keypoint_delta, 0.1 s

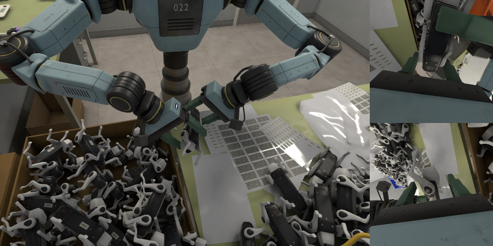R 30 477 342, 71 69 -9, -70 72 2, 80. L 41 475 422, -70 71 10, -70 -71 9, 60. Camera 634, 3 77 64, 100 -3 0

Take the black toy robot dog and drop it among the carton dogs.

R499499500473529501529471499 L500500500507507499493493501
